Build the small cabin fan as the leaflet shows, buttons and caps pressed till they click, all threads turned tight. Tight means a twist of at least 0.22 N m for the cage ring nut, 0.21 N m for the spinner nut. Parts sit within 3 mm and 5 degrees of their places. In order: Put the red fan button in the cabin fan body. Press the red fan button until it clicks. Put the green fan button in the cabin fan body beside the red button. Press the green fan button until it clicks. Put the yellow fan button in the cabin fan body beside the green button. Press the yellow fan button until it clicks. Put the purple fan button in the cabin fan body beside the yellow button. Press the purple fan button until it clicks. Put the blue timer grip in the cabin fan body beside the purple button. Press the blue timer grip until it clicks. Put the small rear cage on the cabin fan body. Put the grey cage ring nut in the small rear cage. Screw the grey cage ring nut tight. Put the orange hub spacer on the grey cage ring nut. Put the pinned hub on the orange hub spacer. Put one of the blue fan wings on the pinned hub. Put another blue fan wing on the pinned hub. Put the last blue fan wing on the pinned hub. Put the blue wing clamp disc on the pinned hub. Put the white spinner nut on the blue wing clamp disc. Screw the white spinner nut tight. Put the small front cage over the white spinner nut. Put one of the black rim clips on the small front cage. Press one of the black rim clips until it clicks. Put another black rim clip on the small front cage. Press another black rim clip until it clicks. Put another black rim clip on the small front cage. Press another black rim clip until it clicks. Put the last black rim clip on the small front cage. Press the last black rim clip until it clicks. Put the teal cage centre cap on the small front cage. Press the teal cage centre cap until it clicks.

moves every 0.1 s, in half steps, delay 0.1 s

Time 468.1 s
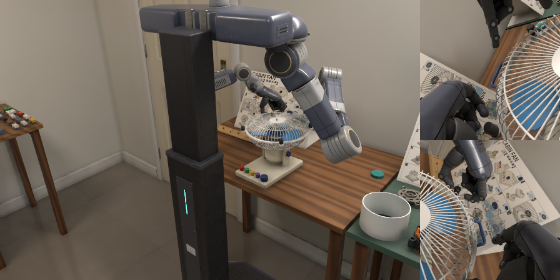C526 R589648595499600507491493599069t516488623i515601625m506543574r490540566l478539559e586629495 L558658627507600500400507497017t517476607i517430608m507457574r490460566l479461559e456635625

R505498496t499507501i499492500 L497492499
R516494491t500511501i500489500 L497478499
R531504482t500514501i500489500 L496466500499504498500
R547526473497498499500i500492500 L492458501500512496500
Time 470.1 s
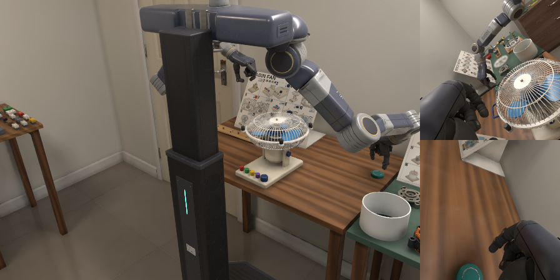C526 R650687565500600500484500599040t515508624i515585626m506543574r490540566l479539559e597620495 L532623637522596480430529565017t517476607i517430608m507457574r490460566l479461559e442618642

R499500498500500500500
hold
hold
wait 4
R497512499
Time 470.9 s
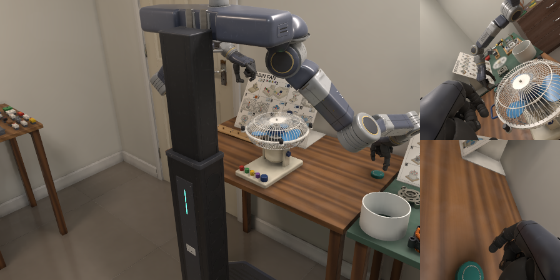C526 R650687565500600500484500599040t515508624i515585626m506543574r490540566l479539559e598620495 L532623637521596480429529564017t517476607i517430608m507457574r490460566l479461559e442618642

R497526499
R497534499
R497536497
R497530497
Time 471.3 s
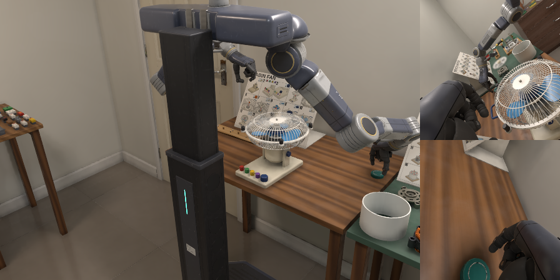C526 R650694565500600500484500599040t515508624i515585626m506543574r490540566l479539559e597622498 L532623637521596480429529564017t517476607i517430608m507457574r490460566l479461559e442618642

R497522499t500506500i500496500
R497514499
R498508501t500506500i500496500
Rt500504500i500495500
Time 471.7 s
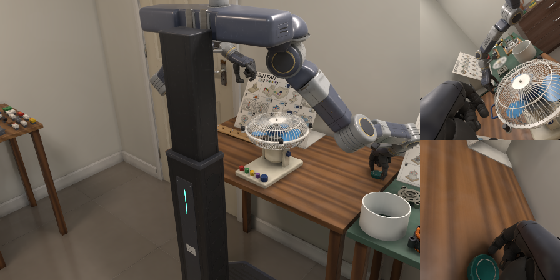C526 R650698565500600500484500599033t515514624i515581626m506543574r490540566l479539559e597622500 L532623637521596480429529564017t517476607i517430608m507457574r490460566l479461559e442618642

Rt500503500i500495500
Rt500503500i500495500
Rt500503500i500495500
Rt500499500i500499500
Rt500504500i500496499m500500499r500500499
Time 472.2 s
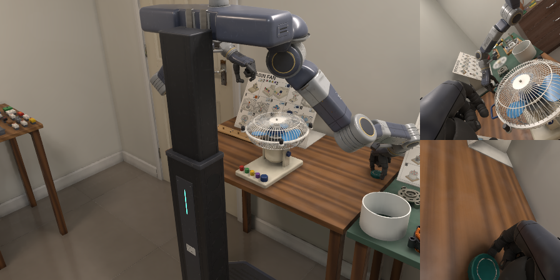C526 R650698565500600500484500599029t515516624i515576626m506543574r490540566l479539559e597622500 L532623637521596480429529564017t517476607i517430608m507457574r490460566l479461559e442618642

Rt501509499i501492498m500500497r500500497l500500498
Rt501512498i501489498l501500497
R497496499m500500497r500500497
R496478500t501512499i501489499m500500497r500500497l501501497
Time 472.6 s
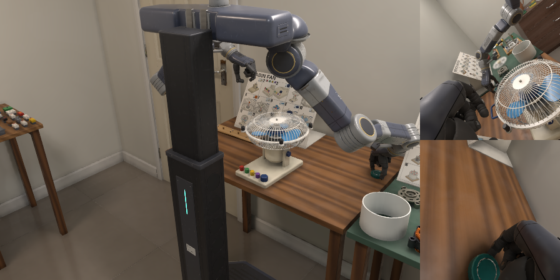C526 R650698565500600500484500599026t515518624i516575625m506543571r490540563l479539557e597622499 L532623637521596480429529564017t517476607i517430608m507457574r490460566l479461559e442618642

R489458500500496500500m500500497r500500497
R475440507500494500500m500500497r500500497l500500498e497488469
R457430512500492500500i501489498m500500497r500500497l500500498
R437422517500490500500
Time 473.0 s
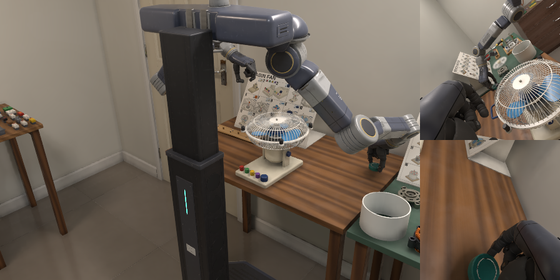C526 R645686566500600500480500598026t515518625i516575626m506543567r490540559l479540554e595621493 L532623637521596480429529564017t517476607i517430608m507457574r490460566l479461559e442618642

R424418520500490500500m500500497r500501498l500501498
R418420523498490501500e483496472
R415424524498490501500e490492476
R410430524501488502500t500512498m500501498r499501499l500501499e490494483 L498500501
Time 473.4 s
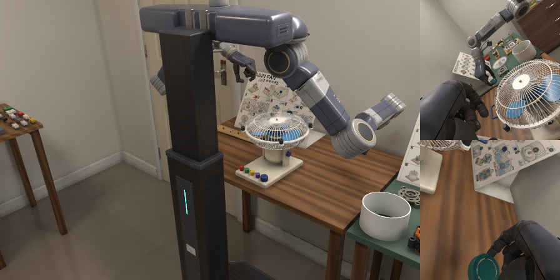C526 R627669571501600499472501596026t515518625i516574625m506543564r490541558l479541552e591620486 L532623637521596480429529564017t517476607i517430608m507457574r490460566l479461559e442618642

R408432525501488502500e493498488
R406434526501488502500e498498495
R404438525500488500500m500501499r500501499e504498498
R402442526500490500500e510498507
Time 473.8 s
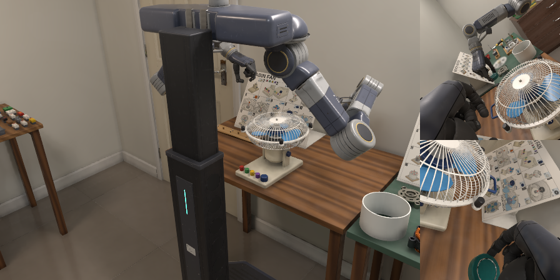C526 R607654576501600500464501593027t515518625i516574625m506545563r490542557l478542551e590620484 L532623637521596480429529564017t517476607i517430608m507457574r490460566l479461559e442618642

R401444528501490502500e515498515
R401446528501488502500
R402450530501488502500
R401454533500490500500
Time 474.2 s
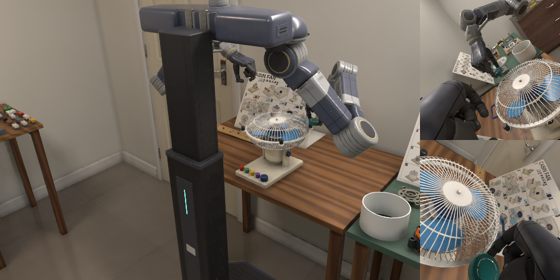C526 R585642583501600500456500590027t515518625i516574625m506545562r490542556l478542551e594620489 L532623637521596480429529564017t517476607i517430608m507457574r490460566l479461559e442618642

R401460533500490500500
R407468532501490502500
R417478530501490502500
R429490527501492502500
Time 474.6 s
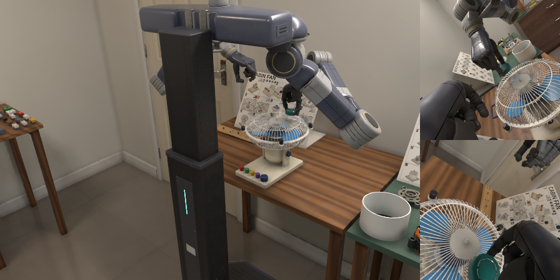C526 R565635590500600500449501586027t515518625i516574625m506545562r490542556l478542551e601620504 L532623637521596480429529564017t517476607i517430608m507457574r490460566l479461559e442618642

R442502523500494500500e514502551
R463514514500496500500e503504527
R481520506e494508507
R492514501
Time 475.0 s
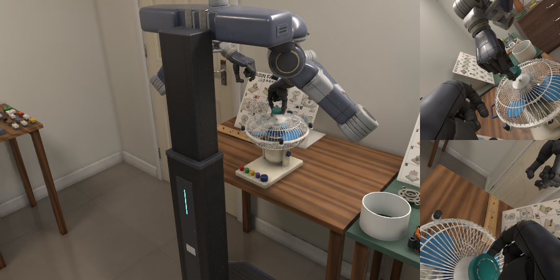C526 R556638593500600499447501585027t515518625i516574625m506545562r490542556l478542551e602621511 L532623637521596480429529564017t517476607i517430608m507457574r490460566l479461559e442618642

hold
hold
hold
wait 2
R498508490
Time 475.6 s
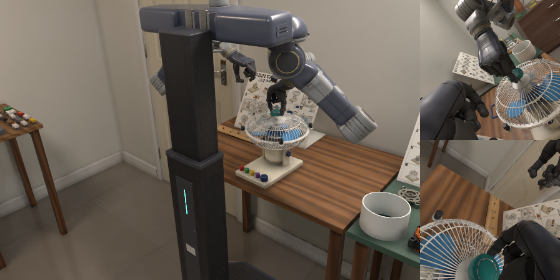C526 R556639594500600499447501585027t515518625i516574625m506545562r490542556l478542551e602621511 L532623637521596480429529564017t517476607i517430608m507457574r490460566l479461559e442618642

R498518486500498500500
R499518492
R500512500t502512498r500501499
R502510504
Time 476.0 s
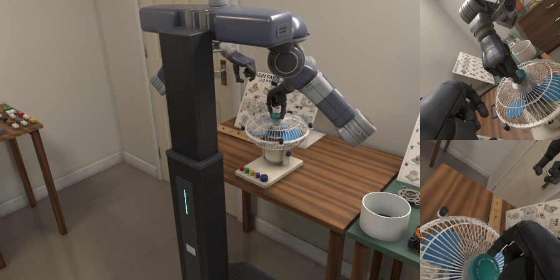C526 R556642592500600499446501584027t515518625i516575625m506545562r490543556l478542551e600622508 L532623637521596480429529564017t517476607i517430608m507457574r490460566l479461559e442618642

R502510504
R500508500
R498508496
hold
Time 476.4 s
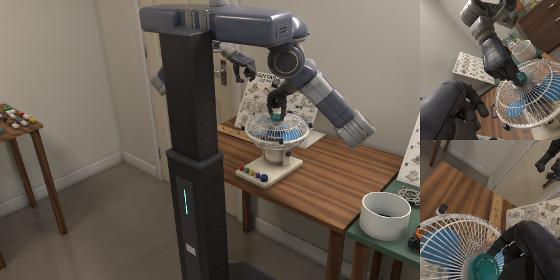C526 R556644593500600499446501584027t516518625i515574625m506545562r490543556l478542551e599623507 L532623637521596480429529564017t517476607i517430608m507457574r490460566l479461559e442618642

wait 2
Rt500506499i500495499
Rt500501500i500499500
Rt500498500i500501500
Rt500497500i500502500
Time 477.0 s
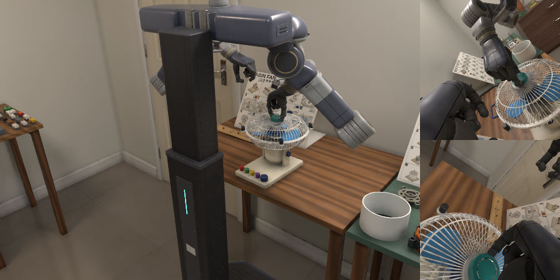C526 R556644593500600499446501584029t516516625i515576625m506545562r490543556l478542551e599623507 L532623637521596480429529564017t517476607i517430608m507457574r490460566l479461559e442618642

Rt500496500i500504500
Rt500496500i500505500m500499503r500499502l500499502
Rm500499506r500496503l500499504
Rt500499500r500499505l500499503
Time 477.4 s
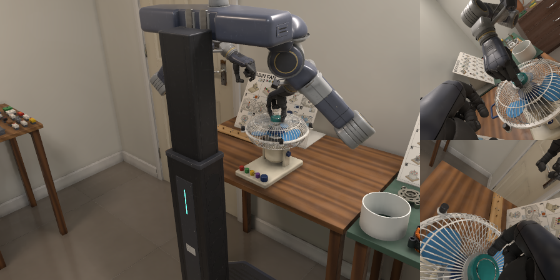C526 R556644593500600499446501584035t516512625i515580625m506544564r490542557l478541552e599623507 L532623637521596480429529564017t517476607i517430608m507457574r490460566l479461559e442618642

R499494498m500500506r500499503l501499505
R499488498m500500506r500501505l501499504
R496484502l501499504
R493484510m500500503r500501503l500500502
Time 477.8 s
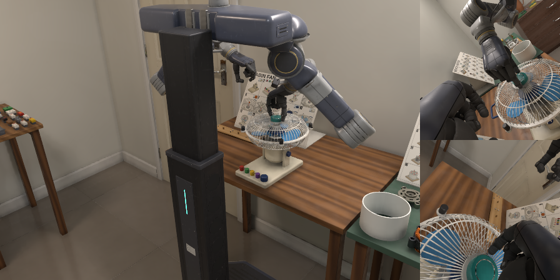C526 R556643593500600499446501584035t516512625i515581625m506544572r490541563l479539558e600622509 L532623637521596480429529564017t517476607i517430608m507457574r490460566l479461559e442618642

R489488516r500500502l500500501
R485494520t499500500
R484498522r500499501
R484500522r500499501
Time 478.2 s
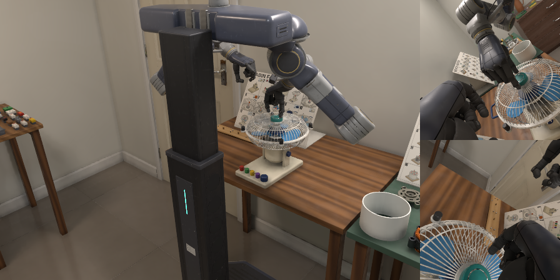C526 R553641597500600499446501584035t515512625i515581625m506544574r490541565l478539559e602622516 L532623637521596480429529564017t517476607i517430608m507457574r490460566l479461559e442618642

R488504516
R493510505
R497514499
R500516496
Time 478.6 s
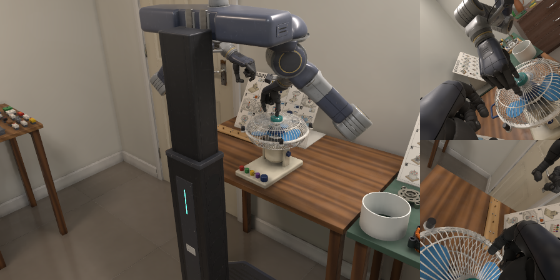C526 R551642600500600499446501584036t515511624i515581625m506544574r490540566l478539559e601623519 L532623637521596480429529564017t517476607i517430608m507457574r490460566l479461559e442618642

R501518497t501501500
R501520497
R501522497t502502500
hold
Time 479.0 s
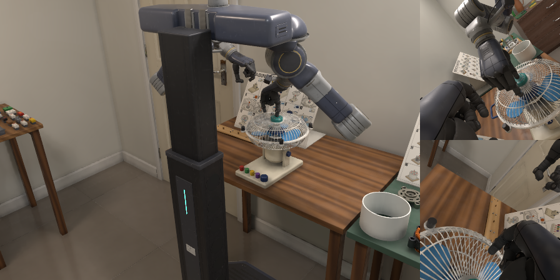C526 R551642600501600498446502584037t514511624i515581625m506544574r490540566l478539559e601623519 L532623637521596480429529564017t517476607i517430608m507457574r490460566l479461559e442618642

R503520497
Rt503503501
hold
R501508497t503503502
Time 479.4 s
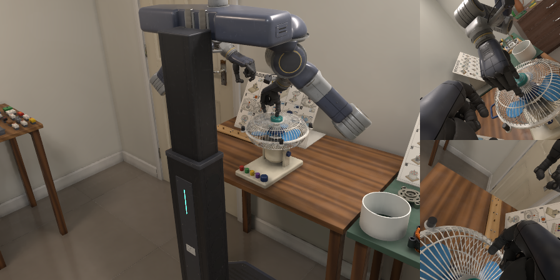C526 R551642600502600498446503584036t514512624i515581625m506544574r490540566l478539559e602622520 L532623637521596480429529564017t517476607i517430608m507457574r490460566l479461559e443618642

R501490497
R510472487
R526456469t500501500
R542456451t499499499
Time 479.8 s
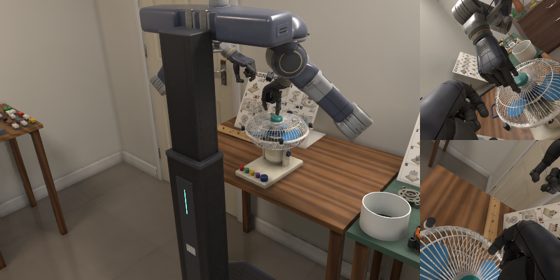C526 R554637598500600499446501584033t517514625i515581625m506544574r490540566l478539559e603621518 L532623637521596480429529564017t517476607i517430608m507457574r490460566l479461559e442618642

R556464434
R559466430e497482418
R552466435t499499500
R544468446
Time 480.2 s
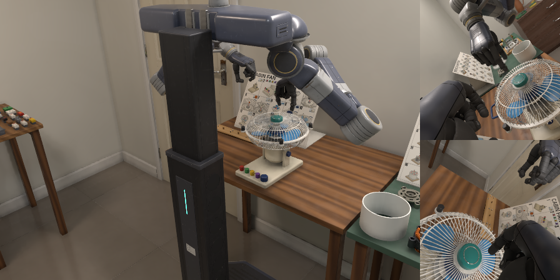C526 R566629584500600500446500584034t516513624i515581625m506544574r490540566l478539559e602618501 L532623637521596480429529564017t517476607i517430608m507457574r490460566l479461559e442618642

R534470454
R523480464
R515498474
R507506486
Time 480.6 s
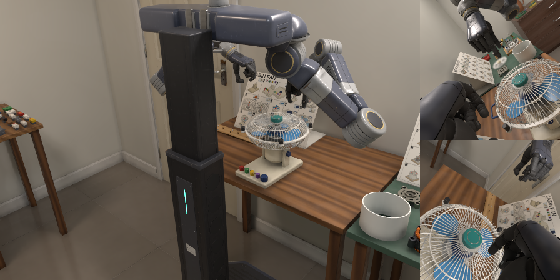C526 R573626576500600500446500584035t515512624i515581625m506544574r490540566l478539559e600617493 L532623637521596480429529564017t517476607i517430608m507457574r490460566l479461559e442618642

R502504495
hold
hold
hold
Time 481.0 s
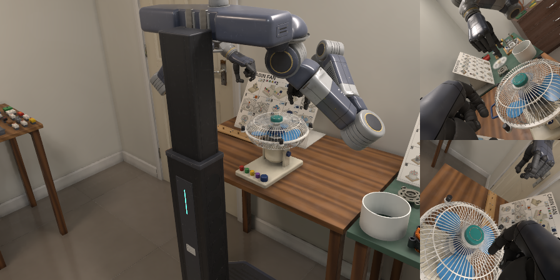C526 R573626576500600499446501584035t515512624i515581625m506544574r490540566l478539559e599617493 L532623637521596480429529564017t517476607i517430608m507457574r490460566l479461559e442618642

hold
hold
R498500496
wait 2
R499500498
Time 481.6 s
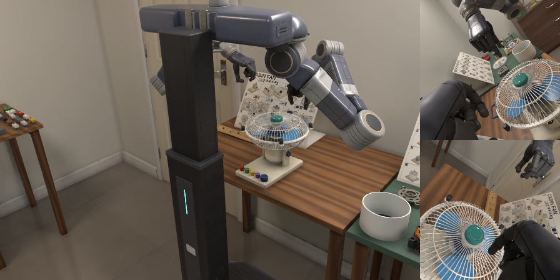C526 R573626575500600499446501584035t515512624i515581625m506544574r490540566l478539559e599617492 L532623637521596480429529564017t517476607i517430608m507457574r490460566l479461559e442618642

hold
hold
hold
hold
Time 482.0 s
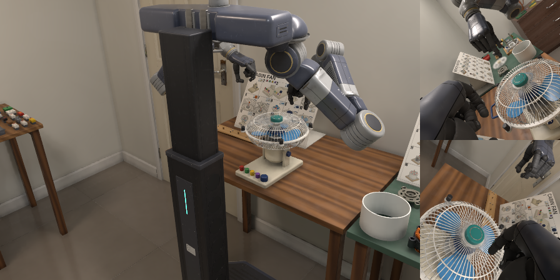C526 R573626575500600499446501584035t515512624i515581625m506544574r490540566l478539559e599617492 L532623637521596480429529564017t517476607i517430608m507457574r490460566l479461559e442618642

hold
hold
hold
hold
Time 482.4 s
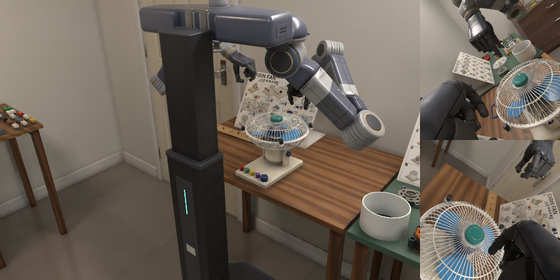C526 R573626575500600499446501584035t515512624i515581625m506544574r490540566l478539559e599617492 L532623637521596480429529564017t517476607i517430608m507457574r490460566l479461559e442618642

done
